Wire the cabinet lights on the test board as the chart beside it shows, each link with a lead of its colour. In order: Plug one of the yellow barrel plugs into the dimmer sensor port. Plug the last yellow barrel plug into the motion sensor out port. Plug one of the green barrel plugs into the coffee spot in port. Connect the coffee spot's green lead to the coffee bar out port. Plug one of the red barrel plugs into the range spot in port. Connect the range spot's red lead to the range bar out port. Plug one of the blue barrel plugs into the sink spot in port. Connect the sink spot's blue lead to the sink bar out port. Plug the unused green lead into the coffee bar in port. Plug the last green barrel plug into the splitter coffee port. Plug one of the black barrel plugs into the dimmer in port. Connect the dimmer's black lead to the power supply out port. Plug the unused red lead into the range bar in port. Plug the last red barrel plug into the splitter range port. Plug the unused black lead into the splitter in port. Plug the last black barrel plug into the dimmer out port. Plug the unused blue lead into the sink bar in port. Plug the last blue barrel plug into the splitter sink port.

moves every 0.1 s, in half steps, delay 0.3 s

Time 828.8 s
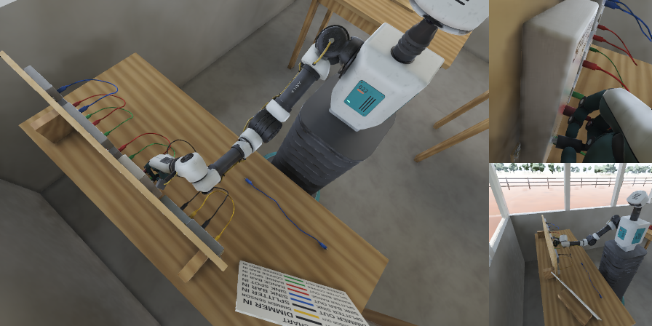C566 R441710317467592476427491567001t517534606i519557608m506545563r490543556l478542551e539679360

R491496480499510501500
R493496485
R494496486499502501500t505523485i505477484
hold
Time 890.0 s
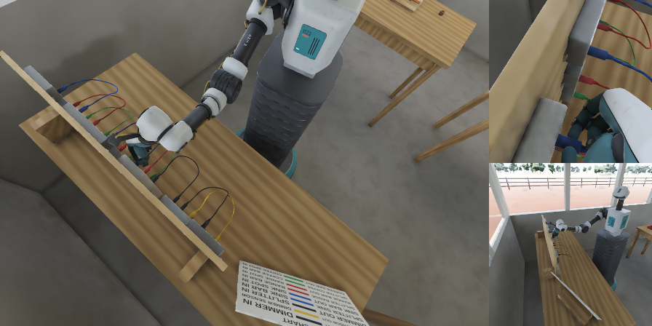C566 R432689323497587450431534564001t517535606i519557608m506546562r490543556l478542551e502665390

R501496502t502519488i504482488
R500496500t500507497i501493497
Rt500499500i500501500
Rt501497500i500503500
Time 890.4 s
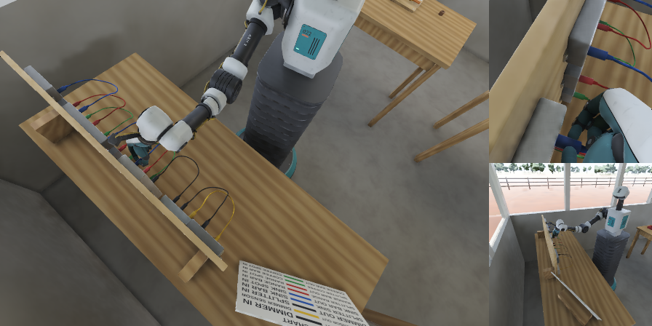C566 R432689323497587450431534564001t517535607i518557608m506546562r490543556l478542551e501664390

Rt501495499i500505499
Rt501491500i499510499m500499505r500498504l501498502
Rt500492500i499507499m500499506l500499503
Rt500498500m500500506r500498507l500498506
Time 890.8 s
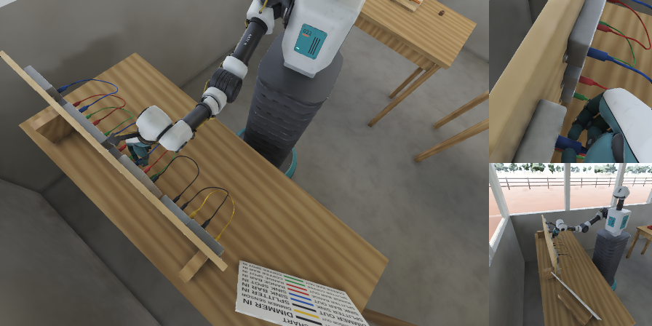C566 R432689323497587450431534564005t517532607i518559609m506546562r490543556l478542551e501664389

R507494503m500500506r500500504
R505490504m500499505r500500502l500500503
R505484509t500502500m500499504r500500502l501500502
R508474516499498503500t500501500
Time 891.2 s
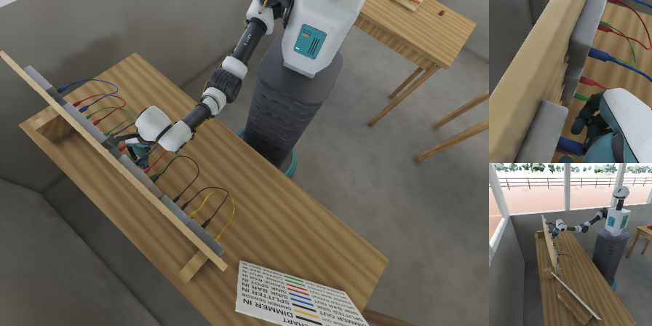C566 R431689323497587450431534564015t517525607i517567607m506545569r490541562l478540556e501664389

R513466525498498504500m500500501r500500502
R524458535495496510500m500500501r500500502l500500501
R537456545492494517500
R551458553487494522500
